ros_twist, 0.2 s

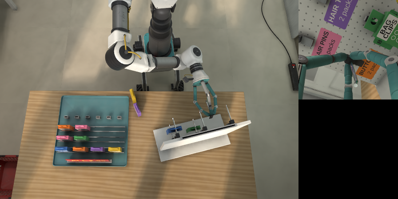R 678 134 163, 99 15 -5, -7 9 -99, 9, tips 0 -9 198, 9 5 199, -12 7 199. Base. Camera 890 -165 1139, -30 3 -95, 10 100 0

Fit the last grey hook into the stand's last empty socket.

twist: {linear: {x: 0.102, y: 0.072, z: 0.040}, angular: {x: 0.31, y: -0.75, z: 0.06}}
gripper: {position: 0.000}
thumb: {thumb_x: 0.000, thumb_y: 0.000, thumb_z: 0.000}
index: {index_x: -0.005, index_y: 0.003, index_z: -0.003}
middle: {middle_x: 0.000, middle_y: 0.000, middle_z: 0.000}
cmd_vel: {linear: {x: 0.000, y: 0.000}, angular: {z: 0.00}}
